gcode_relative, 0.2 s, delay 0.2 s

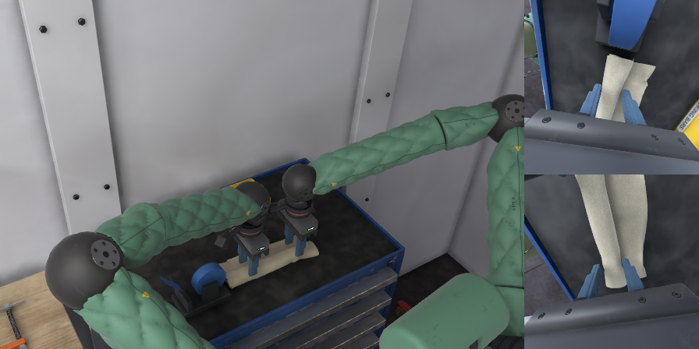R 614 -68 45, 0 0 -100, 100 0 0, 38. L 614 68 46, 0 0 -100, 100 0 0, 38. Base. Camera -258 606 1148, 66 -42 -62, -51 -86 4

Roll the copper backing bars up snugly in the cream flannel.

T1 G91 G1 X31.2 Y-7.0 Z-2.5 A0.0 B0.0 C0.0 S17.7
T2 G91 G1 X31.6 Y7.0 Z-2.6 A0.0 B0.0 C0.0 S18.5
